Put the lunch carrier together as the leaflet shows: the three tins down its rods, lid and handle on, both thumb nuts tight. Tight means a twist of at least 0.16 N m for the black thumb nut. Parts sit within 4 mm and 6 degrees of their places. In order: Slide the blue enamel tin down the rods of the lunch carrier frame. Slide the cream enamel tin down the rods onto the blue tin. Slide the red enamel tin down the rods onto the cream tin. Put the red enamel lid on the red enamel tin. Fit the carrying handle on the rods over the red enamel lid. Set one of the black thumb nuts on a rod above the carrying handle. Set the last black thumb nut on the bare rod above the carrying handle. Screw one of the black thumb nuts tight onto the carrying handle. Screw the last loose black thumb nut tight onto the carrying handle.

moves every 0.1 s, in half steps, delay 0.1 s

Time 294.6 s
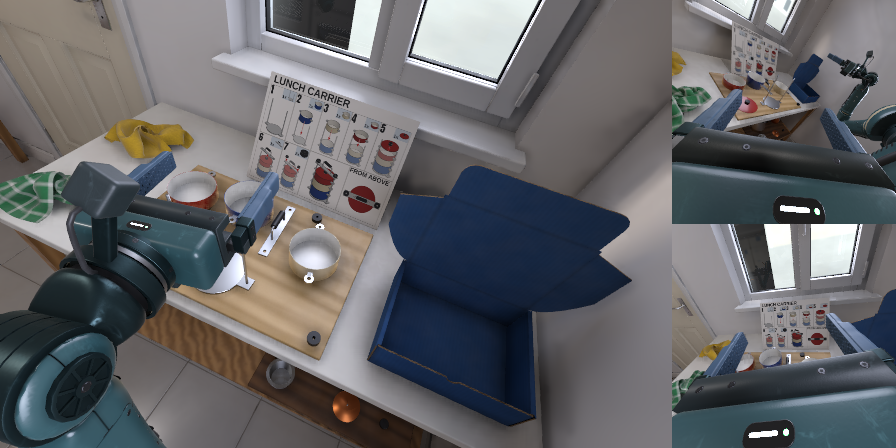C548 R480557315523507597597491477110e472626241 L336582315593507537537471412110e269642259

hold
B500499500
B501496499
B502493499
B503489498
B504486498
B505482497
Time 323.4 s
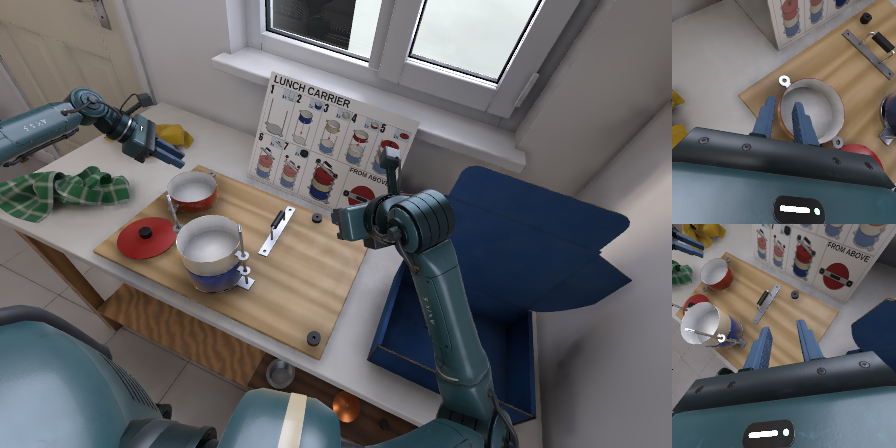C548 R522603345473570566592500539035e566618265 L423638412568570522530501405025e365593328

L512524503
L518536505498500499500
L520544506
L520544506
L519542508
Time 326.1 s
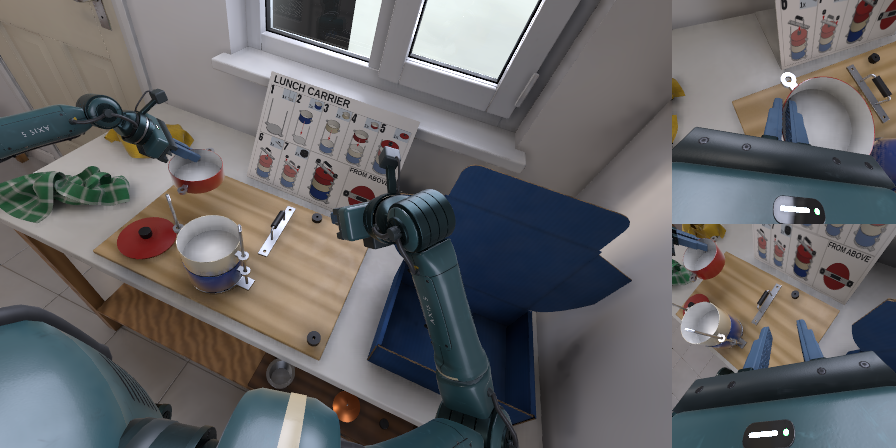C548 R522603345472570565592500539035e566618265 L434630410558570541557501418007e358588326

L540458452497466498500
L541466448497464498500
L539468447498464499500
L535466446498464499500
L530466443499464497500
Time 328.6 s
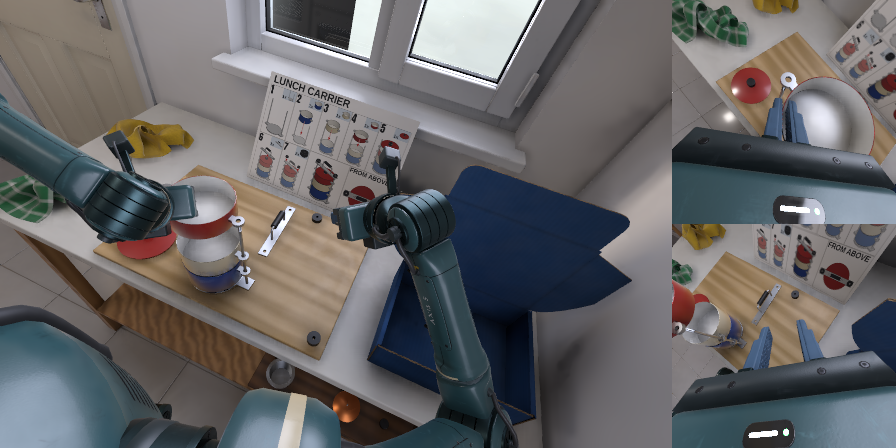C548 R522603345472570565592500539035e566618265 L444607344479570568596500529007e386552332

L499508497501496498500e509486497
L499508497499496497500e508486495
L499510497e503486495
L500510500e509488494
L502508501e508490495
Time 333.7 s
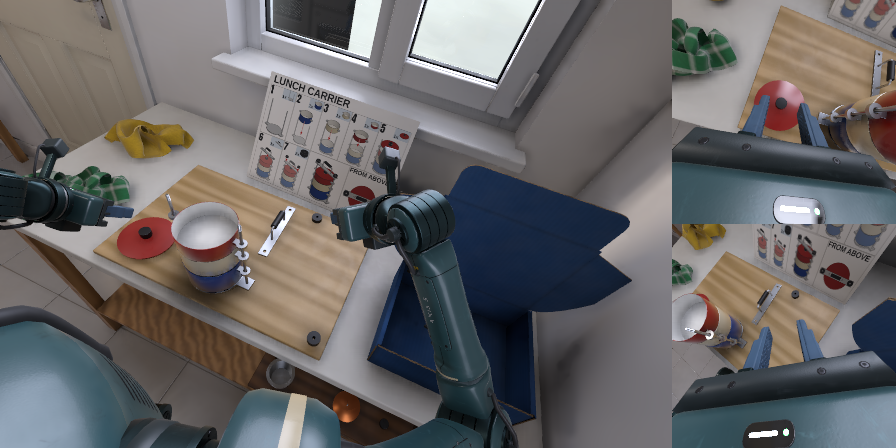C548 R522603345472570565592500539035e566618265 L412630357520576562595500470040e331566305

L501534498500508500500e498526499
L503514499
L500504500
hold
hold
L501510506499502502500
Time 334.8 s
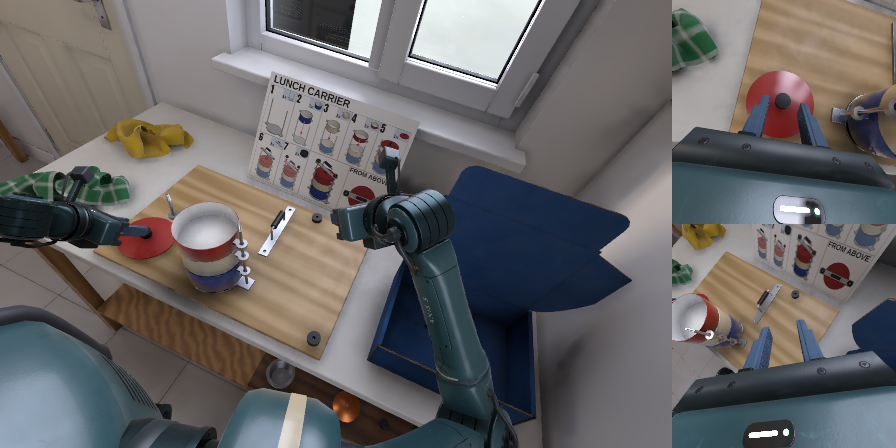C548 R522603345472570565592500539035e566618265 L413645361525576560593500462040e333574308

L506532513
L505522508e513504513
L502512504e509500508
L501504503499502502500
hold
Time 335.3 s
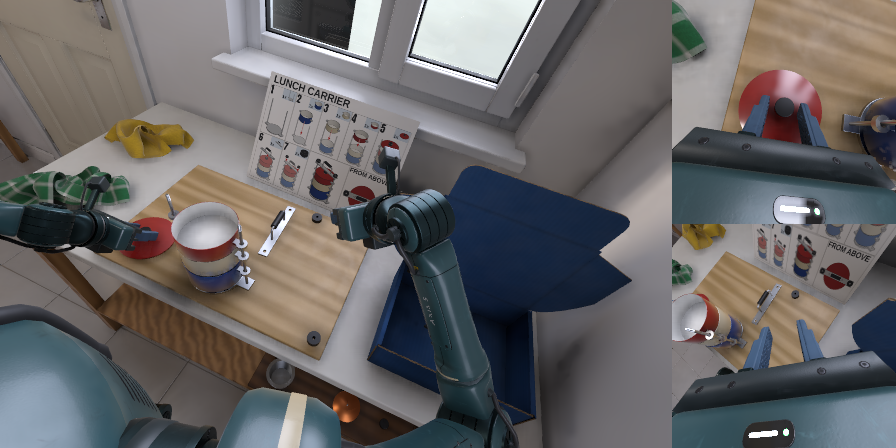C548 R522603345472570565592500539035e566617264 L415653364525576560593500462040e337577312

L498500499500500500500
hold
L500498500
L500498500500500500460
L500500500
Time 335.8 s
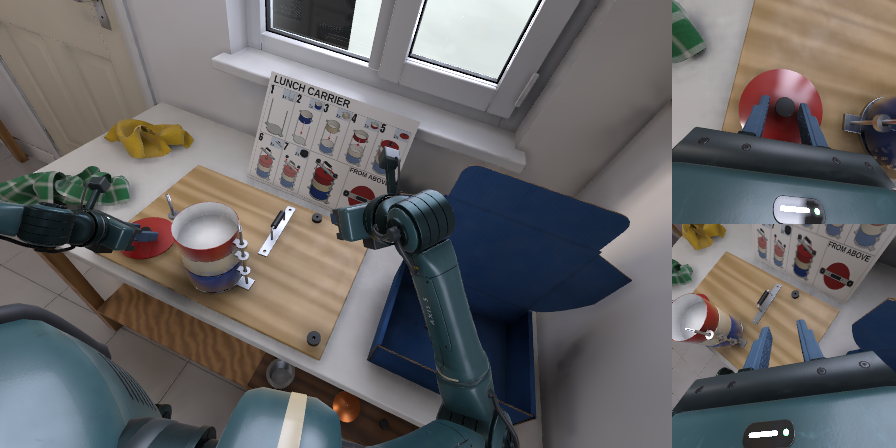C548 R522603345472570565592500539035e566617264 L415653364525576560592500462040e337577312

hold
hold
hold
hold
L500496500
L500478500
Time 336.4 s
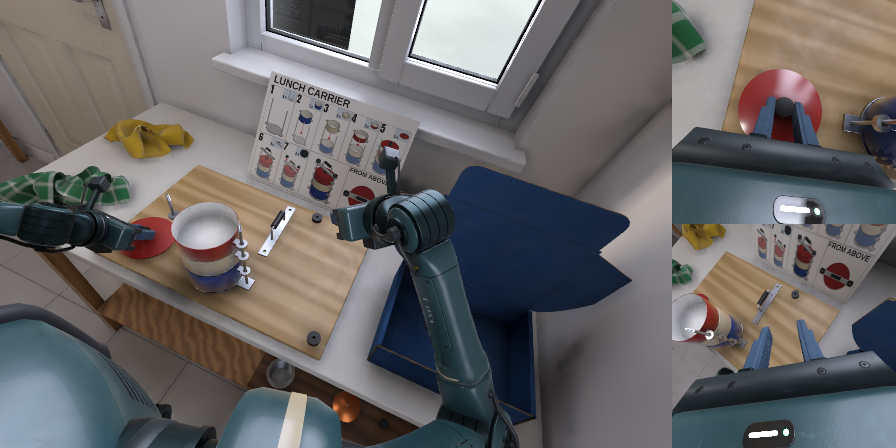C548 R522603345472570565592500539035e566617264 L415653364525576560592500462024e337577312

L502454501
L502428501
L499408502e486454481
L499396502e487450480
L503390499e491452480
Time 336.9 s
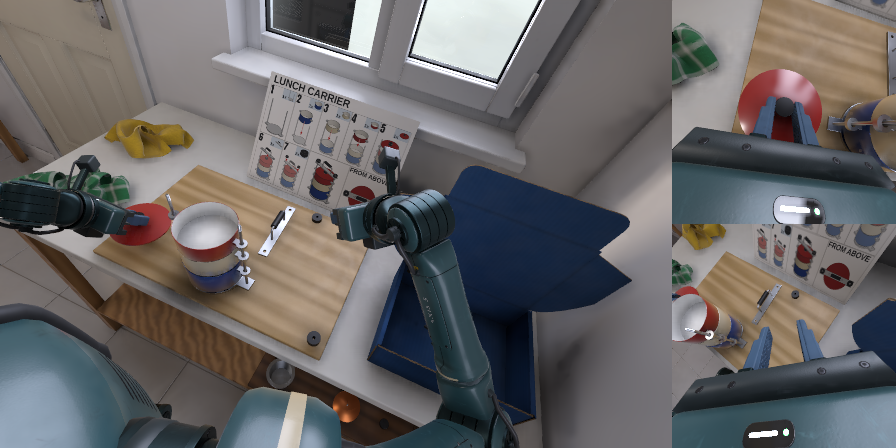C548 R522603345472570565592500539035e566618264 L415638364525576560592500462024e334570309

L506388499e496454483
L512392496e502456489
L524394492
L540400486
L559412479
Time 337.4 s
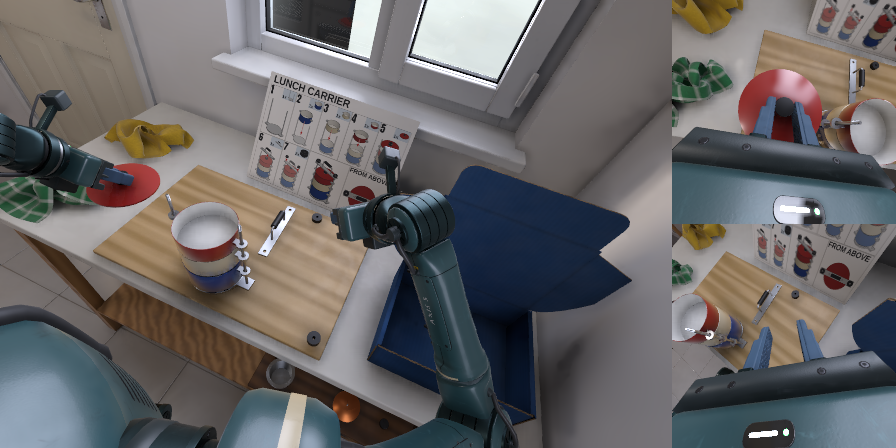C548 R522603345472570565592500539035e566618265 L417608363525577560592500462024e333557305

L572424473e554440530
L583438468501498498500e566438534
L591452466e577442536
L596470462e589448536
L597490461e594458535
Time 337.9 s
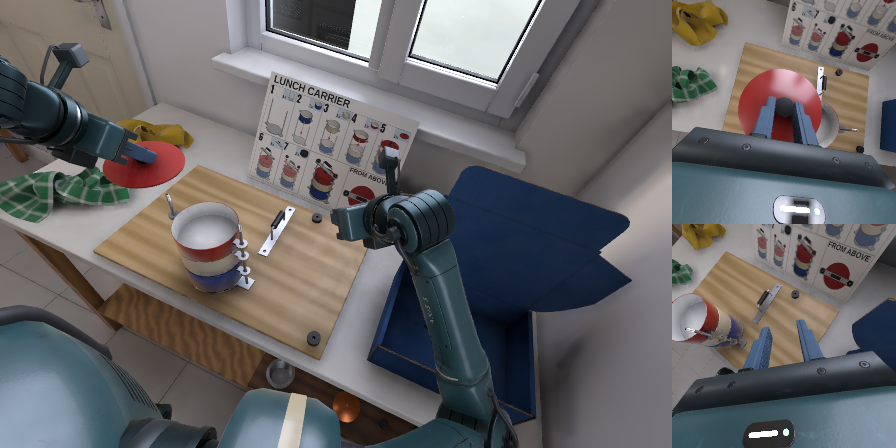C548 R522603345472570565592500539035e566618265 L438589355524576560593500462024e350542314

L587526466e590480537
L570560474e580504538
L541582484e559522534
L520588491500502500500e535534530
L505570496e519532522
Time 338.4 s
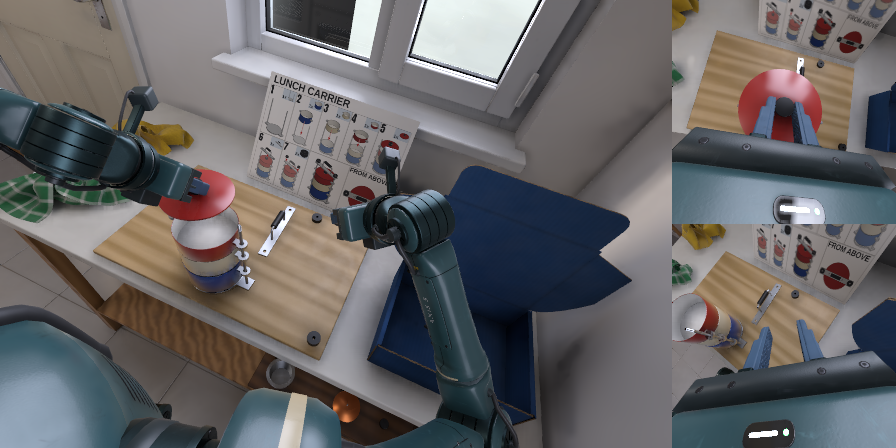C548 R522604345472570565592500539035e566618265 L458599346524576560593500462024e373538323

L500548500e510522514
L498522499
L498506499
hold
hold
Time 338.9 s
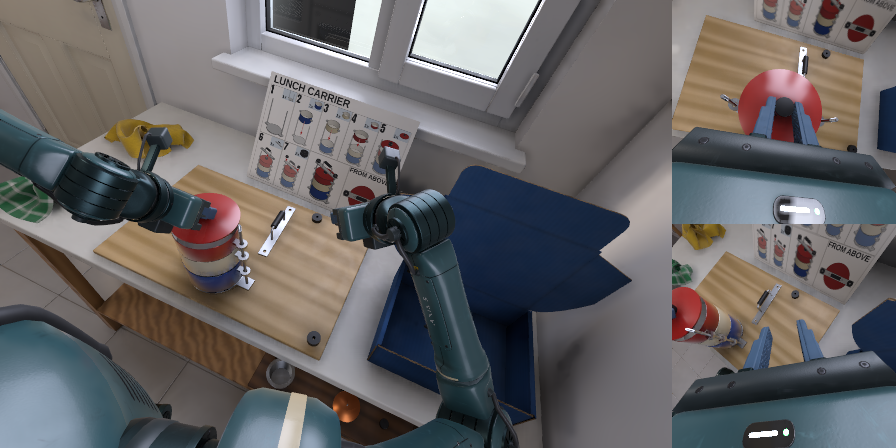C548 R522603345472570565592500539035e566618264 L459610346525576560592500462024e376543327

L500500500
L501504498
L499508497
L498510499
L498510499
L499510497
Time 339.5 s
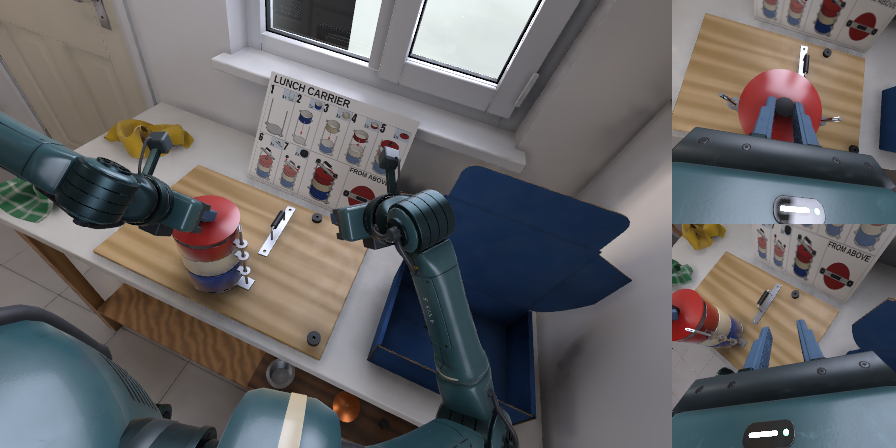C548 R522603345472570565592500539035e566618264 L459612346525576560592500462024e376544327

L501510498499500502500
L500510500
L499510502
L500508500
L498508499
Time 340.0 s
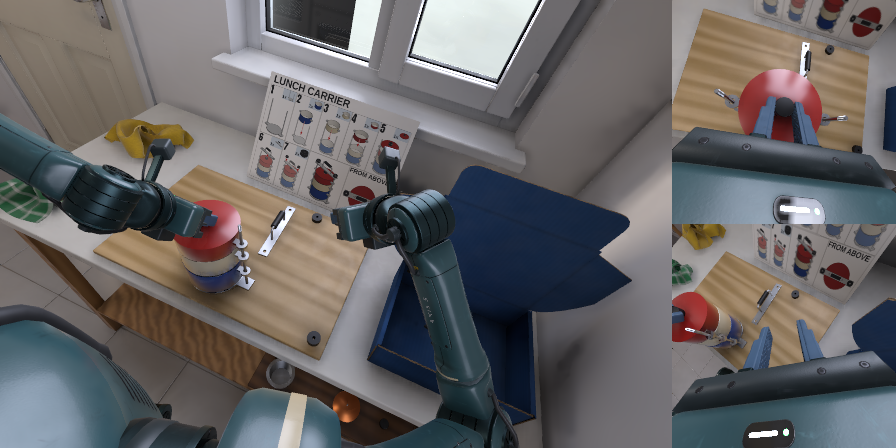C548 R522603345472570565592500539035e566618264 L459615346525577559592500462024e377546328

L500500500500500500500
hold
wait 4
R499502502 L500500500500500500516
R493508507498504503500
R484518514497510508500
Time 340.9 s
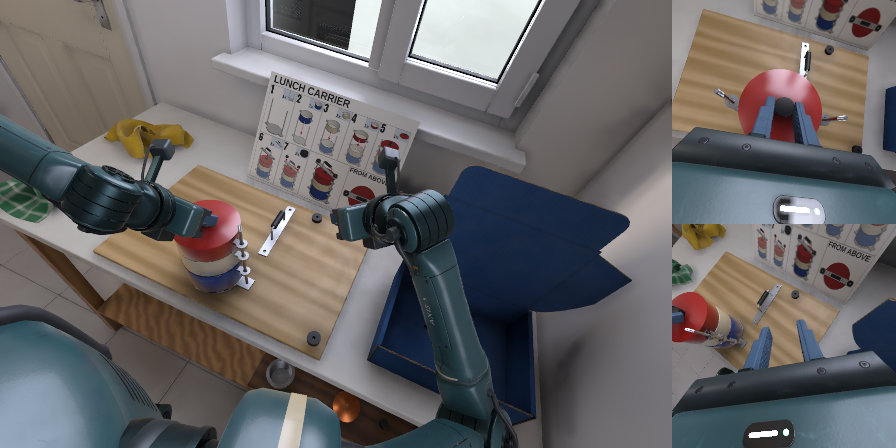C548 R522604346472571565592500539035e566618265 L459615346525577559592500462030e376546328

R475528524496518509500
R466536530494522513500 L498498499
R460542536493524515500 L497482498
R459546538492526516500 L494462498
R457548537492528516500 L482444502500504500500
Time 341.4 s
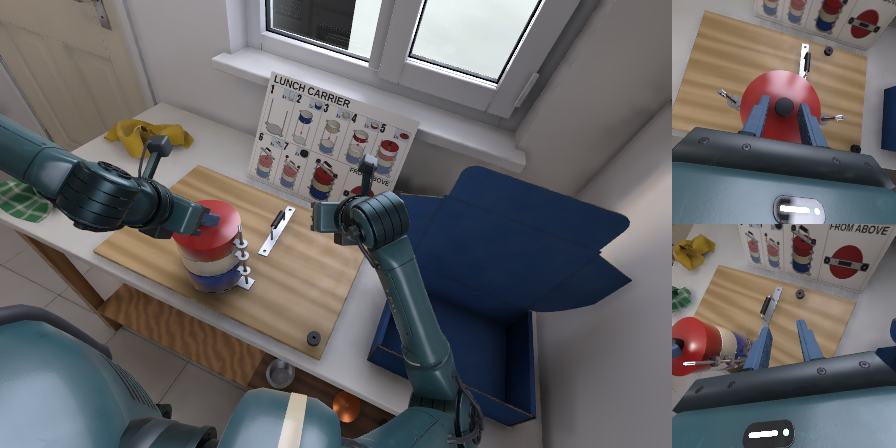C548 R513613353477571566597513520035e559623270 L458612345525577559592500462040e376545328

R456548538492528516500 L465436510501506498500
R456548538494526517500 L443450530504508498500e412492462
R458548539494526517500 L427474546504510498500e399514458
R456548538492528516500 L420494553503512499500e400532456
R457546537492528516500 L418504556503512499500e406540453
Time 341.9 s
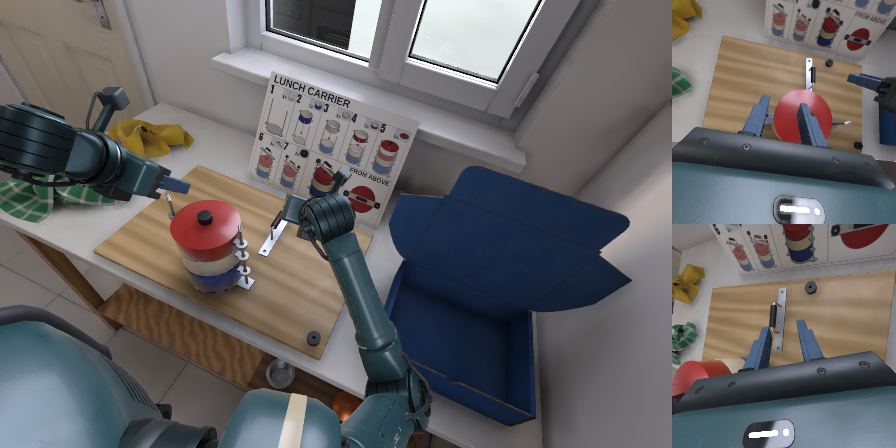C548 R501627364482573566595530493035e545631277 L444600353530575559589500455040e357543319

R462542533493524515500 L418508556504512498500e416542450
R467538529494520513500 L418508556504510498500
R474528521496516509500e481502511 L418508556503510499500
R484518514497510508500e498496511 L419508555503512499500
R493508507499506504500e501496506 L424506551504512498500
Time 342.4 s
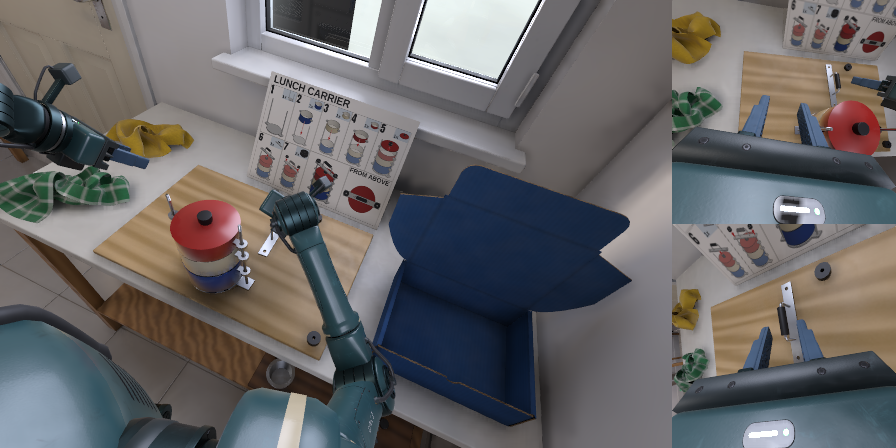C548 R492637372486575565588540473035e533635281 L422602369537573558584500446040e335554306

L429506547504510498500
L444506538503506499500
L461504527502504501500
L480500516
hold
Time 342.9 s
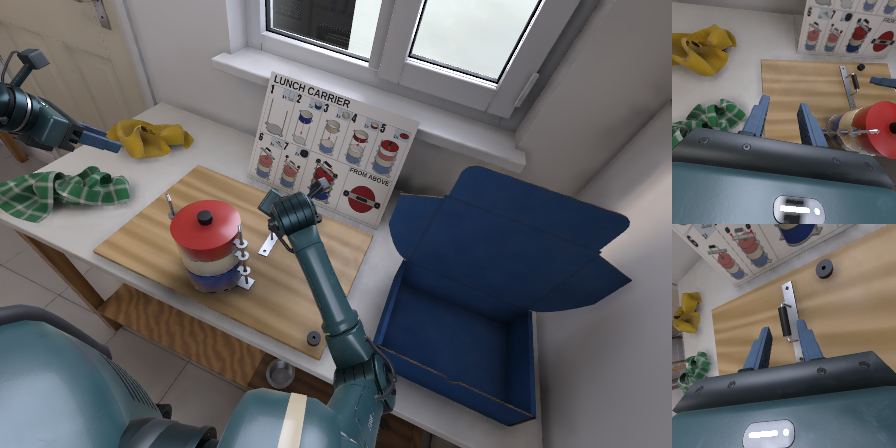C548 R492637373486574565587541472035e534635282 L407603379542571556580500440040e327561298

L501500498
L501500498
R499502502
R497510508e508492505
R493520515e515488507
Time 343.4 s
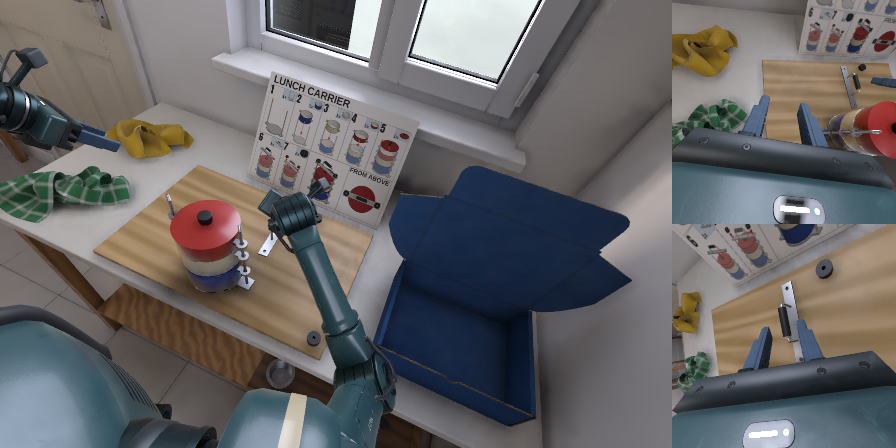C548 R491638373486574565587541472035e534635282 L406603379542571556580500440040e327561298

R490532520498498499500e505492508
R488540523
R486540525
R490538522
R494530517
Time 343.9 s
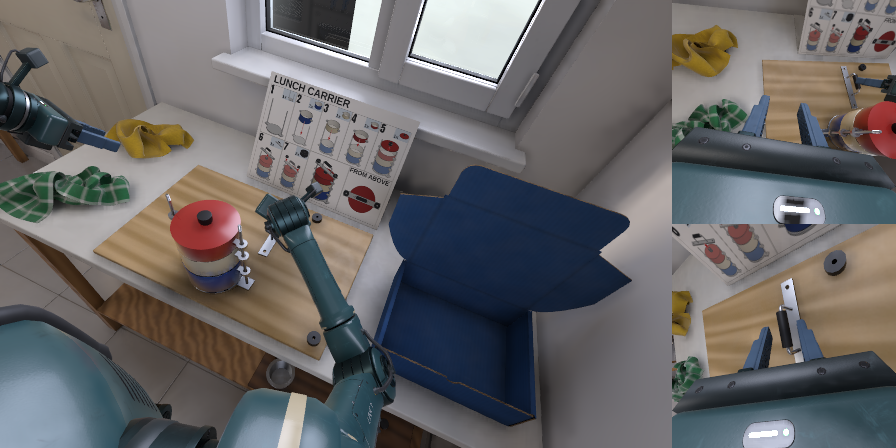C548 R489647379486575565587540472035e533633284 L406603379542571557580500440040e327561298

R494520513
R496510507
hold
hold
R501500498500500500464
hold
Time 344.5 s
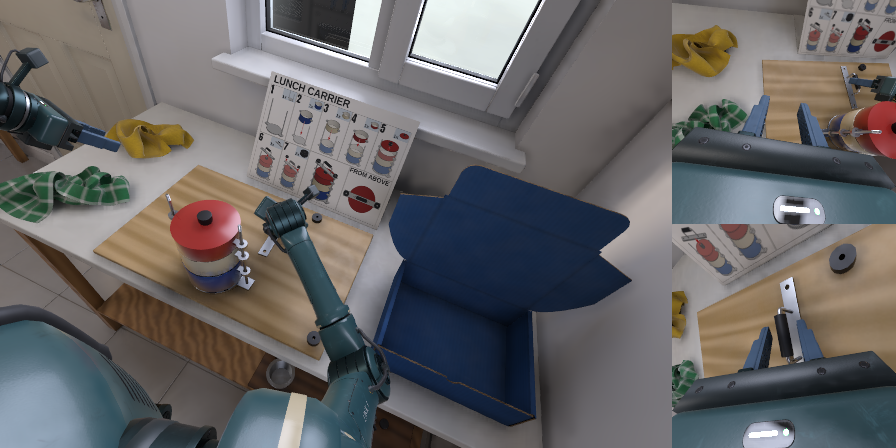C548 R488651381486575565587540472035e531634284 L406603379542571556580500440040e327561298

R500500500
hold
hold
hold
R500496500
R500480500
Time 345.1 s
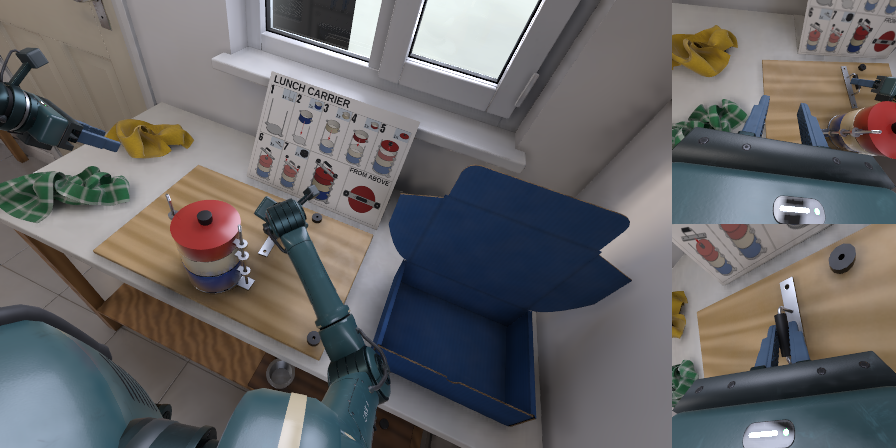C548 R488651381486575565587540472015e531634284 L406603379542571556580500440040e327561298

R500460500500496500500
R497446501500484500500
R496440499500472500500
R493440496502466501500
R490444493502466501500
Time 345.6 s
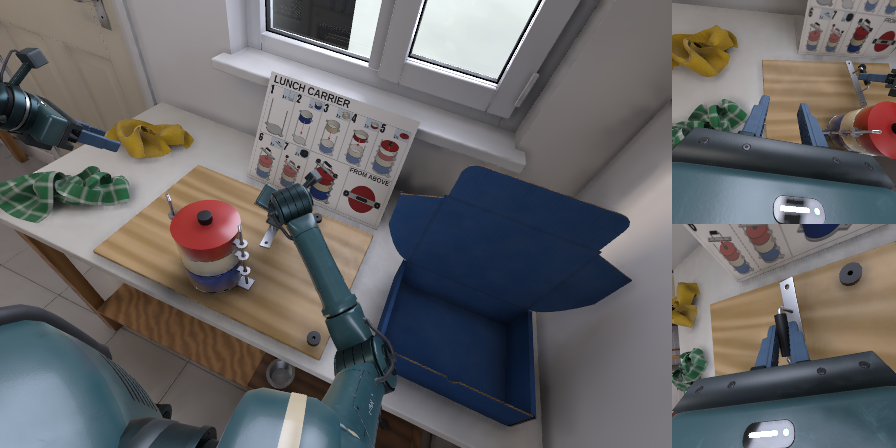C548 R487640381479575562590540482015e534630288 L406603379542571556580500440040e327561298

R489448491500464500500
R488448490500464500500
R485448486500464500500
R482450484500464500500
R480452480500464500500
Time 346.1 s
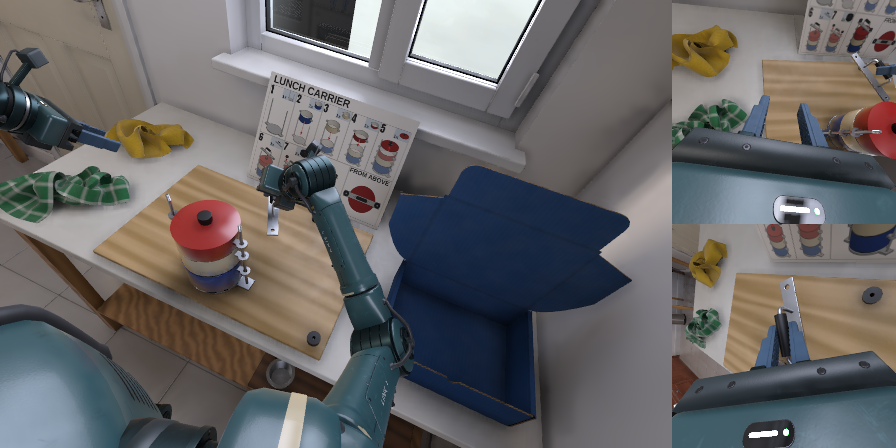C548 R484626378459575552591540513015e539622293 L406603379542571556580500440040e327561298

R476452478500464500500
R476454475500464500500
R472458473500464500500
R472462470500464500500
R471464467500464500500
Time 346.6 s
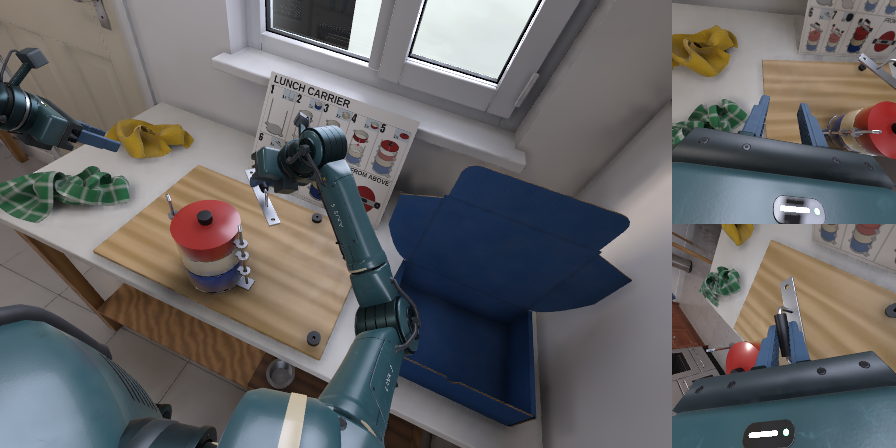C548 R477613372444575535581540543015e539614299 L406603379542571556580500440040e327561298

R468464465500464500500e482484520
R466468464500464500500
R468468465500464500500
R469470463500464500500
R467470462500464500500e488474518
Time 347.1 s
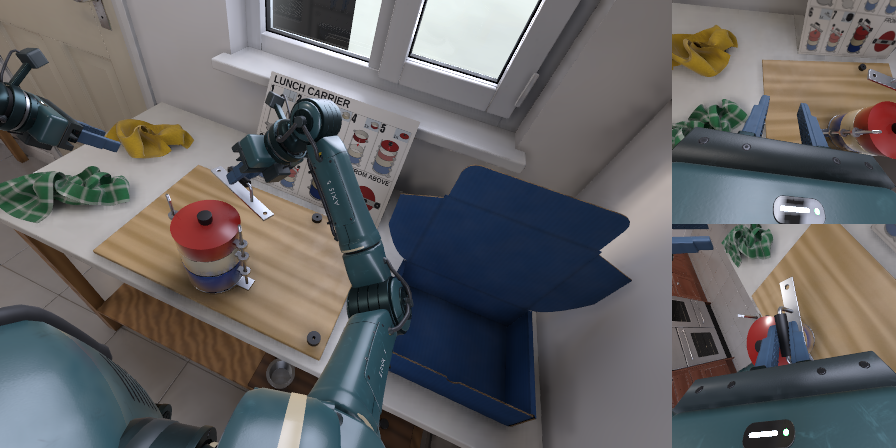C548 R469604362436575514561540569015e535609305 L406603379542571556580500440040e327561298

R467470462499464502500e495466518
R467468462499468502500e504458517
R467474462500472500500e498466513
R475494472500484500500
R485516483500494500500
